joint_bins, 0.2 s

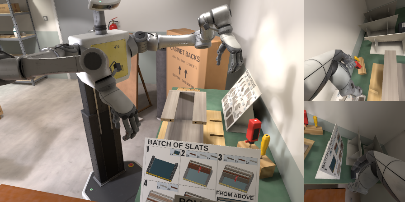R joints 79 76 -67 113 81 -71 49, 652 -287 1113, -18 0 -98, 97 17 -17, 40, tips 14 23 134, 25 79 135, 7 79 135, -11 79 132. L joints 67 66 -35 109 79 -96 44, 651 294 1186, -17 0 -98, -97 16 17, 67, tips 12 -9 134, 25 -93 135, 7 -93 136, -12 -93 132. Torso joints 859. Base. Camera 1157 -601 1509, -67 58 -45, 66 75 -3

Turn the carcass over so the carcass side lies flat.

128 129 128 131 128 128 129 98 128 128 128 128 128 128 128 128 128 128 128 128 127 129 129 130 129 128 129 166 128 128 128 128 128 128 128 128 128 128 128 128 128 118 125 135
